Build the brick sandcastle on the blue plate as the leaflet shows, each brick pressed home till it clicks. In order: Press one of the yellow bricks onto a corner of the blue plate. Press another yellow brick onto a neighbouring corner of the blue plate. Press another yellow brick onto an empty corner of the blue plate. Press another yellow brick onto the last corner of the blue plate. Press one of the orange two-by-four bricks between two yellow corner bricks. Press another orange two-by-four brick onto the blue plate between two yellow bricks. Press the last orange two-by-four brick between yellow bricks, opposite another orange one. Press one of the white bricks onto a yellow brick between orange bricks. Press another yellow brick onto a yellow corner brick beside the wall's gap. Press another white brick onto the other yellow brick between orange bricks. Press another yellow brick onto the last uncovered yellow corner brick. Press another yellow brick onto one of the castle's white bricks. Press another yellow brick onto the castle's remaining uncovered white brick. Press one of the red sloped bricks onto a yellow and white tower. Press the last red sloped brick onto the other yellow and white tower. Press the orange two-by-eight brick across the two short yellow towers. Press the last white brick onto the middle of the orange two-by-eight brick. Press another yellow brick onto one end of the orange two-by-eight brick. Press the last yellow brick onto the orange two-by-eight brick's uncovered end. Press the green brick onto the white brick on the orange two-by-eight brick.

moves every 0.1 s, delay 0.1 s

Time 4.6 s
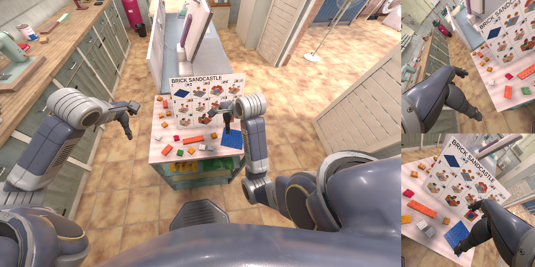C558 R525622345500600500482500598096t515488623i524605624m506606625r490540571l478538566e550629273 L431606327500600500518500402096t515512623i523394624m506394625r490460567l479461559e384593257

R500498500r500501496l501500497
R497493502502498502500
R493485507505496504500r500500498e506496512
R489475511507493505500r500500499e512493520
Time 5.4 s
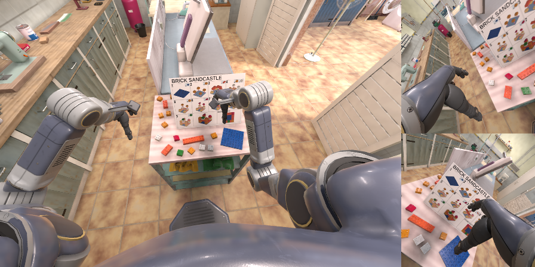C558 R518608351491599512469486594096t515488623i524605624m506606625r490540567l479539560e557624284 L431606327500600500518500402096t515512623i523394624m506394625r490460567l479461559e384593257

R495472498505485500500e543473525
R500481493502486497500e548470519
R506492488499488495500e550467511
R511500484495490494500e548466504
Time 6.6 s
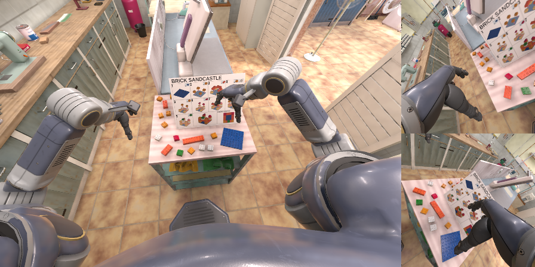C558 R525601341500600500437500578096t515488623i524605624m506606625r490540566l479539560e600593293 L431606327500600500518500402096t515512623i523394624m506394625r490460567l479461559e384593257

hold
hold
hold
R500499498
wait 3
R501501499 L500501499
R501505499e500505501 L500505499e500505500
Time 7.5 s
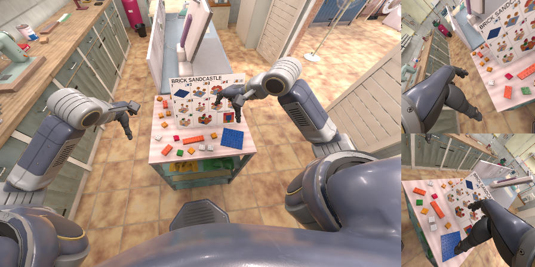C558 R525601341500600500437500578096t515488623i524605624m506606625r490540566l479539560e600593293 L431606327500600500518500402096t515512623i523394624m506394625r490460567l479461559e384593257

R500510498e500510502 L500510499e500511501
R500516498e499516502 L500516499e500517501
R500521499e499521501 L500521499e501521500
R500526499e499525499 L500526498e501525498
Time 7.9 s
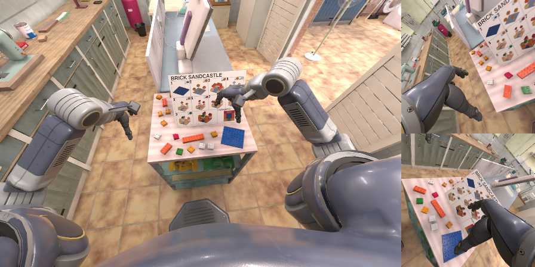C558 R525601341500600500437500578096t515488623i524605624m506606625r490540566l479539560e600592293 L431606327500600500518500402096t515512623i523394624m506394625r490460567l479461559e384592257

R500526499e499525498 L500526498e501525498
R501523499e499522500 L500523499e501523499
R501520499e499521501 L500520499e500521501
R500521499e499522501 L501521499e500522501
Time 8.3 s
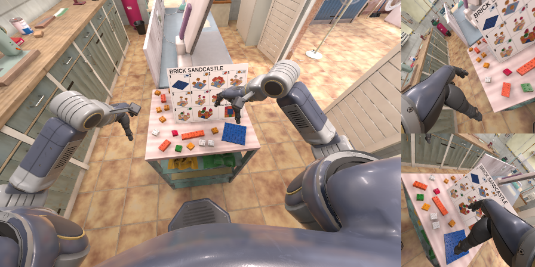C558 R525603341500600500437500578096t515488623i524605624m506606625r490540566l479539560e600593292 L431607327500600500518500402096t515512623i523394624m506394625r490460567l479461559e384593256

R500522499e499522501 L501522499e500522501
R500521499e500521501 L500521499e500522501
R500520499e500520502 L500520499e500521501
R500521499e499521501 L500521499e500521500
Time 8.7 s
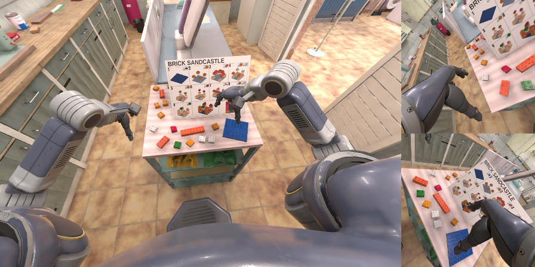C558 R525603341500600500437500578096t515488623i524605624m506606625r490540566l479539560e600593292 L431607327500600500518500402096t515512623i523394624m506394625r490460567l479461559e384593256

R500520499e499521501 L500520499e500521501
R500521499e499521501 L500521499e500521500
R500520499e500520501 L500520499e500521501
R501520499e500521501 L500520499e500521501
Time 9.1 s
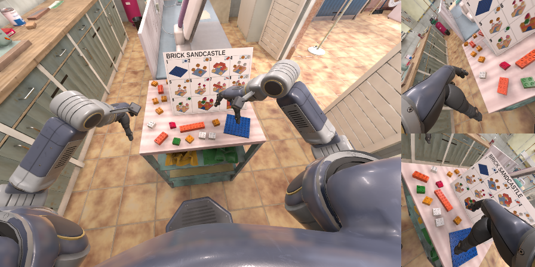C558 R525603341500600500437500578096t515488623i524605624m506606625r490540566l479539560e600593292 L431607327500600500518500402096t515512623i523394624m506394625r490460567l479461559e384593256

R501518499e500520502 L501519499e500520502
R500515499e500517505 L501515499e499517504
R500509499e500510504 L500508499e499511503
hold
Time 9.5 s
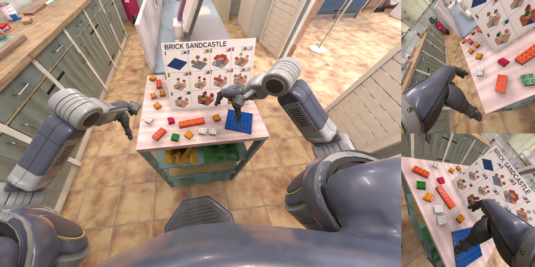C558 R525601341500600500437500578096t515488623i524605624m506606625r490540566l479539560e600593293 L431606327500600500518500402096t515512623i523394624m506394625r490460567l479461559e384593257

hold
R500500498
hold
hold
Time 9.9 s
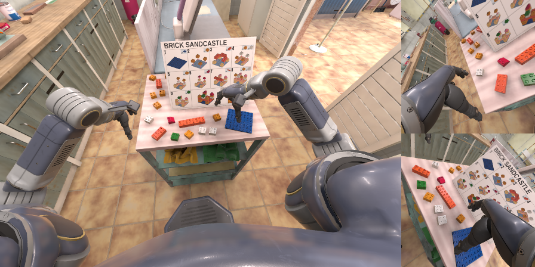C558 R525601341500600500437500578096t515488623i524605624m506606625r490540566l479539560e600593293 L431605327500600500518500402096t515512623i523394624m506394625r490460567l479461559e384593257

R498492500t500505501i500491501m500494500 L495500498500502500500t500495501i501509501m500506500
R493484502t500512501i500485501m500488500 L488500497500504500500t500488501i501515501m500512500
R479478508500499499500i500486500m500488500 L478500495500507500500i500514500m500512500
R466475513500498499500t500513500i500489500m500488500 L471500494500510500500t500487500i500511500m500512500
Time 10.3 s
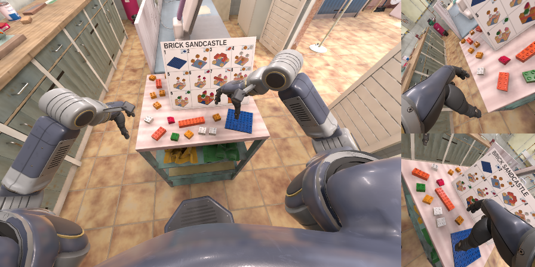C558 R523596342500600500437500578085t515496624i524593626m506598625r490540566l479539560e599591296 L428605327500600500513500401085t515504624i524406626m506402625r490460567l479461559e383594254

R456479518500498500500t500513500i500488500m500488500 L469500494501510500500t500487500i500512500m500512500
R451485520t500514500i500494500m500488500 L474500495501508500500t500486500i500506500m500512500e497501475
R450491521501498500500t500506500i500495500m500490500 L483500496500506500500t500494500i500505500m500510500
R450495521501498500500t500504500i500497500m500495500e461482527 L490499497t500496500i500503500m500505500
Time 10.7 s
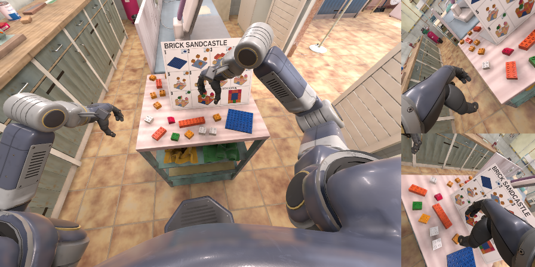C558 R504588350500600499435501576056t515511624i524582625m506583625r490540566l479539560e587580313 L416606325500600500500500400056t515489624i524418625m506417625r490460567l479461559e382596242

R450499521501498501500t500499500i500499500m500499500e460485522 L496499498500501500500t500501500i500501500m501500500
R450502521501498501500t500509499i500495499m500496499r500500498l500500498e459488518 Lt500491499i500505499m500503499r500500498l500499499
R450505521501498500500t500502500i500499500m500499500r500500499l500500499 Lt500498500i500502500m500501500r500500499l500499500
R450508521500498500500t500507500i500496500m500496500 Lt500493500i500504500m500505500
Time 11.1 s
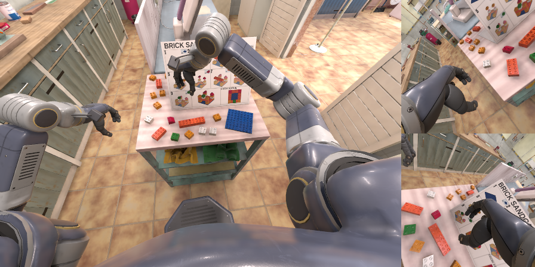C558 R481588359501600500433501574047t515516624i524578625m506578625r490540566l479539559e569572323 L414606324500600500498500400048t515484624i524422625m506421625r490460566l479461559e381595239

R451512522501498501500t500498500i500501500m500501500r500500501l500500501 Lt500502500i500499500m500500501l500500501
R453516521501498501500i500501500 Li500499500
R455521520t500497500e458497501 Lt500503500m500498500
R457526519501498500500e459498498
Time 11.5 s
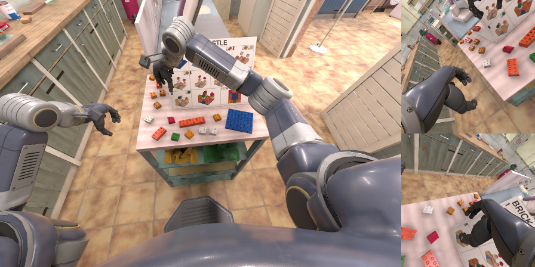C558 R459594368501600499430501572048t515516624i524578625m506578625r490540566l479539560e550570326 L414605324500600500498500400047t515484624i524422625m506422626r490460566l478461560e382595239

R461532518
R467538515501498501500
R478539511
R489536507
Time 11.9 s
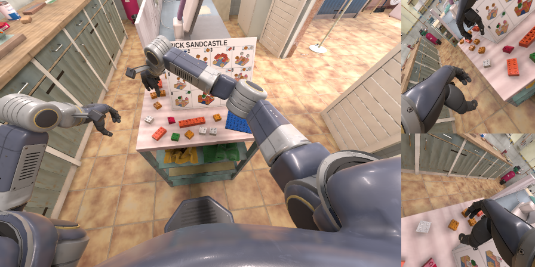C558 R443608375501600499428501570049t515515624i524579625m506579625r490540566l479539560e533571324 L414606324500600500498500400049t515485624i524422625m506421625r490460566l478461560e382595239

R497526503501499500500
R500517500
hold
R501502499
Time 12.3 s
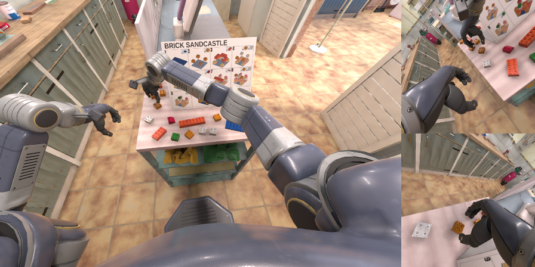C558 R440618377501600500428501569049t515515624i524579625m506579625r490540566l479539560e528575322 L414606324500600500498500400049t515485624i524422625m506421625r490460566l478461560e382595239

hold
R502500499
hold
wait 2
R502499500 L502499498
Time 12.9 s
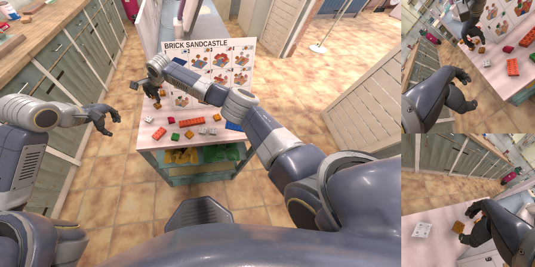C558 R440618377501600500428501569049t515515624i524579625m506579625r490540566l479539560e528576322 L414606324500600500498500400049t515485624i524422625m506421625r490460566l478461560e382595239

hold
hold
hold
R502508498500501500500 L504500496
R502517497t500503500i500497500m500497500 L508501491
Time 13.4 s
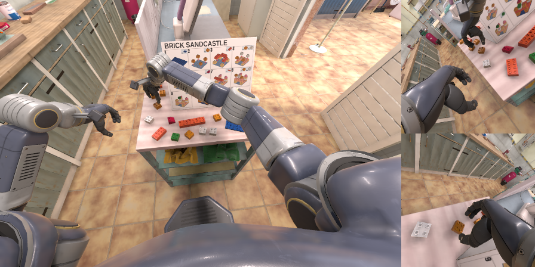C558 R441618377501600500428501569049t515515624i524579625m506579625r490540566l479539560e528576322 L414606324500600500498500400049t515485624i524422625m506421625r490460566l478461560e382596239

R501521497500501500500t500507500r500500499l500500499 L513503484
R501519498t500503500r500500499l501500500e500505498 L517504479
R501513499t500510500i500490500m500491500r500501500e499502499 L517504479
R502507499t500510500i500488500m500489500r500500501 L514504482
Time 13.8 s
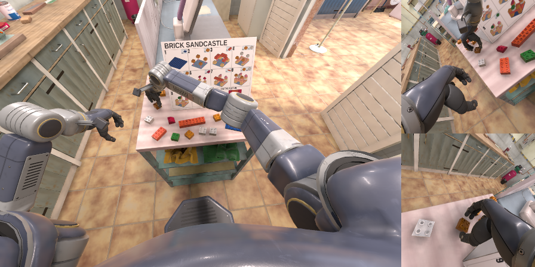C558 R441627376501600500429501570042t515519624i524576625m506576625r490540566l479539559e529579321 L419607318500600500498500400049t515485624i524422625m506421625r490460566l478461560e383598236

R501503498t500510500i500488500m500489500 L511503487
Rt500503499i500499499m500499499r500500499 L507501492
Rt502519494i499493497m500493497r500500497l500500498 L504500496
Rt504534486i498486494m500487493
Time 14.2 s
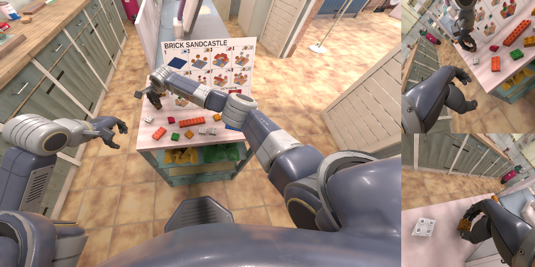C558 R441628377501600500429500570028t515524625i524567626m506568626r490540566l479539560e529580321 L424608312500600500498500400049t515485624i524422625m506421625r490460566l478461560e385601234

Rt505538483i497481494m499483493r500500497l500500497
R501498499t504538483i497479493m499481492r500500497
R501492499r500500497l501500498
R501484498r500500497l501501498
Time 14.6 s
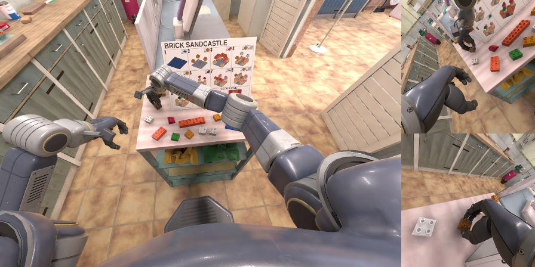C558 R441629376501600500429501570025t516528624i523568625m506568624r490540563l479539557e529580321 L424608312500600500498500400049t515485624i524422625m506421625r490460566l478461560e385601233

R501472490r500500497l500501498 L501499499
R502462482
R508458476r500501497l500500498
R515459474e521488507
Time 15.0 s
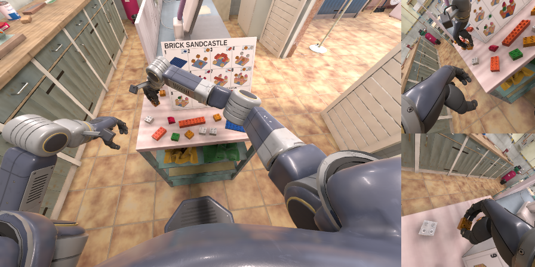C558 R441618373501600500429500570025t515527624i523567625m506568624r490540559l479540554e531577323 L424608312500600500498500400049t515485624i524422625m506421625r490460566l478461560e385601233

R525462474l500501498
R533467475
R539472479r499501499l500501499
R544477483
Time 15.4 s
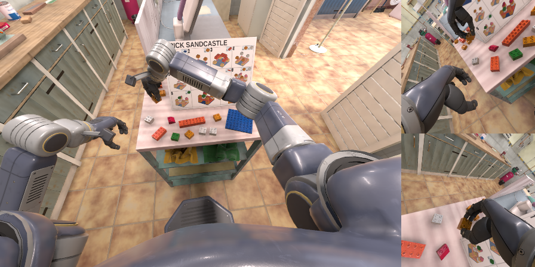C558 R450602362501600501429500570025t515527624i523567625m506567624r491541557l478541552e542573326 L424608312500600500498500400049t515485624i524422625m506421625r490460566l478461560e385601233

R547482490499500500500e540502498
R548487497r500501499l500500499e539501496
R541493505e532502495
R531498511
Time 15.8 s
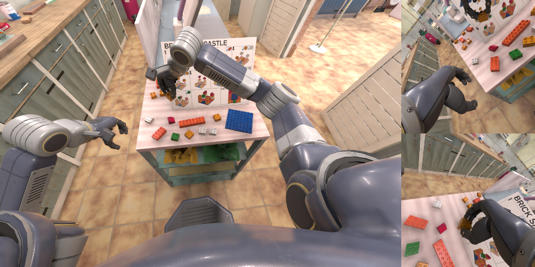C558 R469594358500600501429500570025t515527624i523567625m506567624r490542556l478542552e559574325 L424609312500600500498500400049t515485624i524422625m506421625r490460566l478461560e385601233

R519501512
R509501510
R503500505
hold
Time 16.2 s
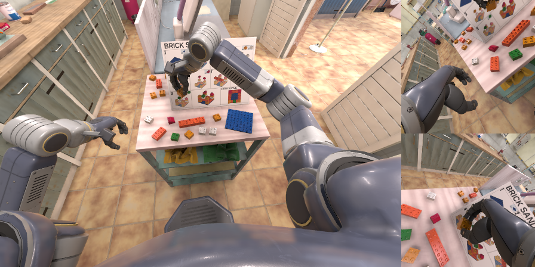C558 R478594362500600500429500570025t515527624i523567625m506567624r490542556l478541551e565575324 L424608312500600500498500400049t515485624i524422625m506421625r490460566l478461560e385601233

hold
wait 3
R500500499
hold
hold
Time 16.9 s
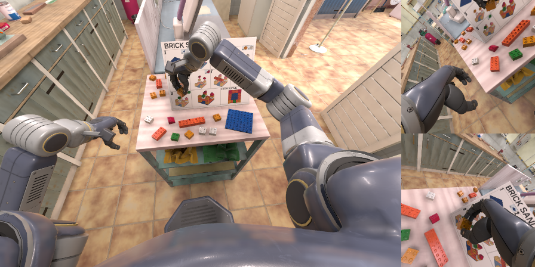C558 R478594363501600500429501570025t515527624i523567625m506567624r490542556l478541551e565575324 L424608312500600500498500400049t515485624i524422625m506421625r490460566l478461560e385601233

hold
B500501497
B501505488
B503510476
B506515463
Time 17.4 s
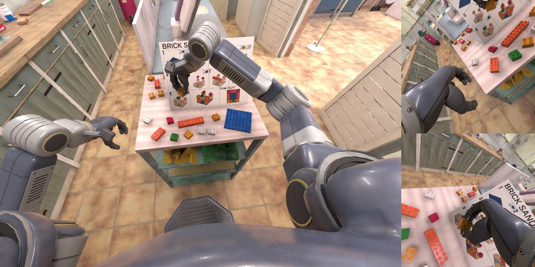C558 R478594363501600500429500570025t515527624i523567625m506567624r490542556l478541551e564575325 L424608312500600500498500400049t515485624i524422625m506421625r490460566l478461560e385601232

B507519452
B508523442
B510526434
B511528428
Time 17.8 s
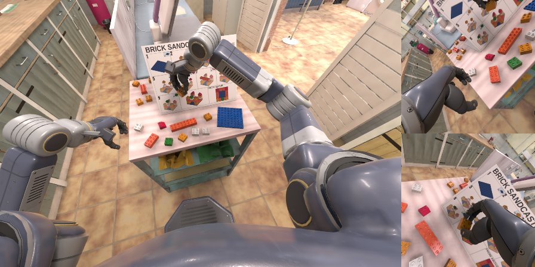C558 R478594363501600500429501570025t515527624i523567625m506567624r490542556l478541551e564575325 L424609312500600500498500400049t515485624i524422625m506421625r490460566l478461560e386601230

B511529425
Rt503538482m500483493r500501500 B511529425
B511528426
B511527429
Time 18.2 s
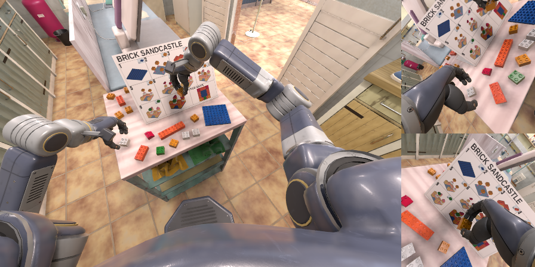C558 R478594363501600500429501570024t515527624i523567625m507567624r490543556l478541551e564575325 L424609312500600500498500400049t515485624i524422625m506421625r490460566l478461560e386601230

Ri498481494 B510525435
B508522443
B506519453
B505514464
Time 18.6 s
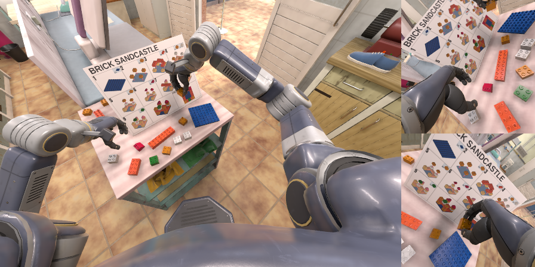C558 R478594363501600500429501570024t514528624i524566625m507567624r490543556l478541551e565575325 L424609312500600500498500400049t515485624i524422625m506421625r490460566l478461560e386601231

B503509477
B502504489
hold
Rt506538483i497483494m498482493
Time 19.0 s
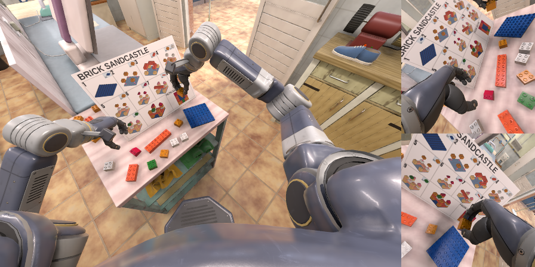C558 R479594363501600500429501570024t513528624i524566625m507567624r490543556l478541551e565575324 L424608312500600500498500400049t515485624i524422625m506421625r490460566l478461560e385601233

hold
hold
hold
R506502503500502500500t507537483m499483493 L495498495
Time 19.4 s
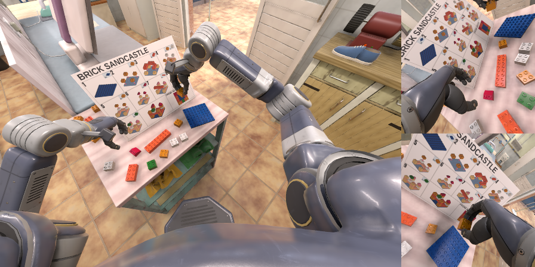C558 R478594363501600500429501570024t514527624i523566625m506567625r490543556l478541551e565575324 L424608312500600500498500400049t515485624i524422625m506421625r490460566l478461560e385601233

R513505507500504500500 L487496491500499500500
R524510513500508500500 L472495494500497500500
R533515519500511500500 L458495500500496500500
R537521523500513501500 L451497507500495500500e497494488
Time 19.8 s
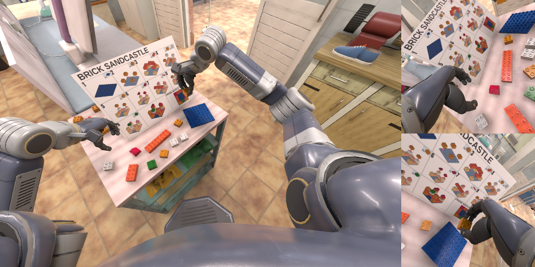C558 R486597368501600500435501576024t515527624i523566625m505567624r490543556l478541551e568577323 L415607310500600500501500400049t515485624i524422625m506421625r490460566l478461560e385601229

R535527523500514501500 L449498513500495500500e494491495
R529535518501514500500e514517488 L449499518500496500500e493490502
R521540513501514500500e509518488 L450500520500496501500e493490507
R512537506500511500500 L451501522501495501500e492489511
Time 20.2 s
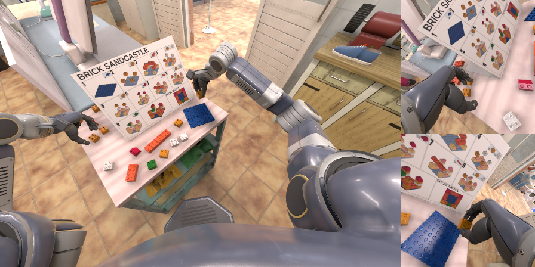C558 R499611377500600500452500588024t516527624i523566625m505566624r490543556l478541551e576584317 L392607316501600499508499400049t515485624i524422625m506421625r490460566l478461560e383598226

R506531502500508500500 L452501524501495501500
R502522500 L453502525500495500500
R501513499t504536483i498479493m500483494 L455504527500495500500
R501506499 L456505529501495501500
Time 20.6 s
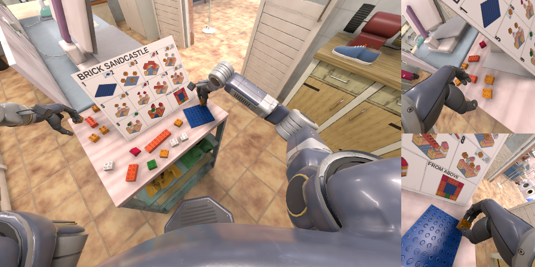C558 R501623378500600500461500592019t516531623i523565625m505564624r490543556l478541551e577591314 L371608327501600499515499401049t515485624i524422625m506421625r490460566l478461560e380593232

L458506531501495501500
Rt505533485i497484494m499486494 L461509533501495501500e496484530
Rt503525490i497489496m500489495 L465512534500495501500
Rt503521492i498492497m500492496 L475514532500496501500
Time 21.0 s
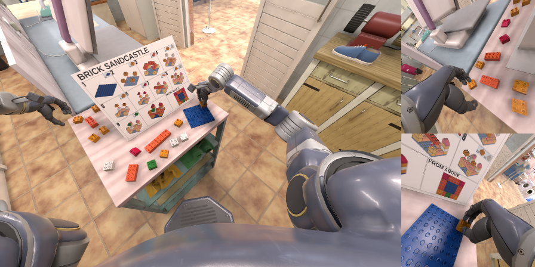C558 R501624378500600500461500592013t515533623i524560624m506562624r490543556l478541551e577592313 L352612341501600500522500402049t515485624i524422625m506421625r490460566l478461560e378587243

Rt502518494i498493498m500493497 L487514528501497501500
Rt502515495i499494498m500495498 L497512519
Rt502514495i499495498 L502508510
Rt502513496m500496498 L503504503500499501500
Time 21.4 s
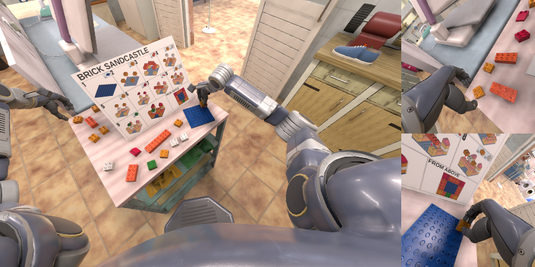C558 R501624378500600500461500592014t515532623i523561624m506561624r490543556l478541551e577592313 L347618351501600500525500403049t515485624i524422625m506421625r490460566l478461560e379584254

L502501500
Rt501516495i499493498m499494498
Rt502518494i499492498m499493498
R501498499t502519493m500493497
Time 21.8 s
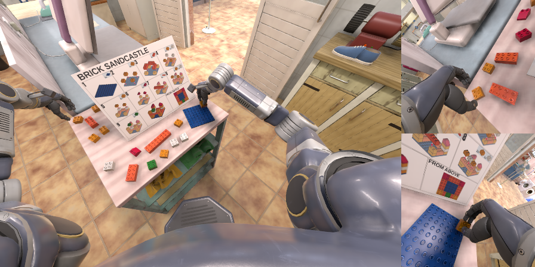C558 R501624378500600500461500592014t515533623i523561624m506562624r490543556l478541551e577592313 L347618352500600500526500403049t515485624i524422625m506421625r490460566l478461560e379584255

R501493499t502520493i499490497m500491496
R504487496t502519493
R516487486t502518494i499491498m500492497
R529490476500499500500t502517495i498492498m500493498
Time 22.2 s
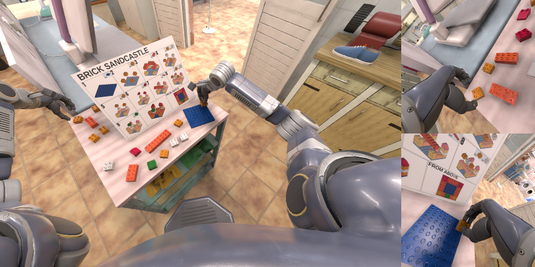C558 R502620377500600500461500592013t515532624i524560624m506561624r490543556l478541551e577591313 L347618352500600500526500403049t515485624i524422625m506421625r490460566l478461560e379584255

R536496470500498500500t502516495i498493498m500494498e531509475
R536503470500498500500t501514496i499494498m499495498e530511471
R525514479t501511497i499496499m499496499e519513475
R512521489t501508498i500497499m500497499
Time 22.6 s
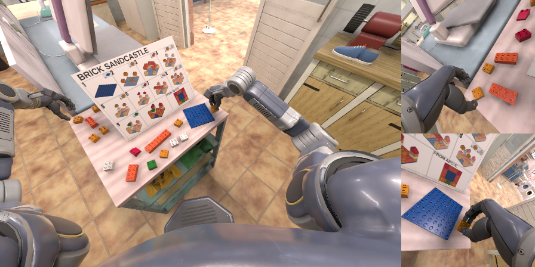C558 R516620365500600501459499591013t515532624i524560625m506561624r490543556l478541551e589595303 L347618352500600500526500403049t515485624i524422625m506421625r490460566l478461560e379584255

R504519496t501507498m500498499
R502513499t500505498i500498499m500499499
R501507499t500504499r500499501l501500501
Rt500504499i499496499m500497499r500499502l501500502
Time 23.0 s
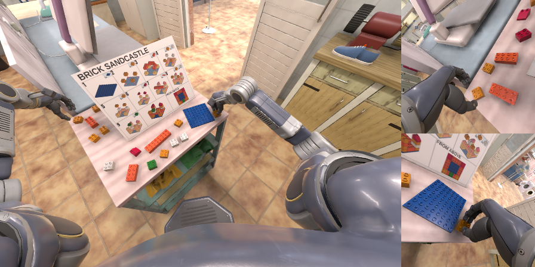C558 R518626364500600500459499591014t515533623i524562625m506563625r490543556l478541551e592599298 L347618352500600500526500403049t515485624i524422625m506421625r490460566l478461560e379584256

Rt501508498i499493498m500494498
Rt501507498
Rt501505499i499495499m500495499
R501503498t500502500i500498500m500499500
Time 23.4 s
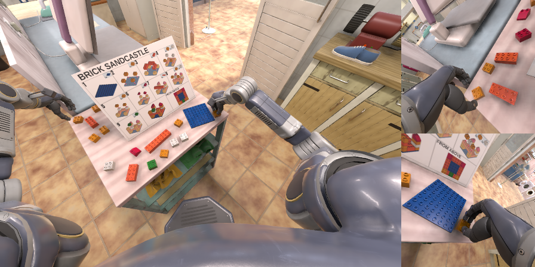C558 R518626364500600500459500591014t515533623i524562625m506563625r490542558l479541553e592599298 L347619352500600500526500403049t515485624i524422625m506421625r490460566l478461560e379584256

R501502498500500500500t500499500i500501500m500501500
Rt500497500i500502500m500502500
Rt500495500i500503499m500503499
R500501499t500494501i500504500m500504500
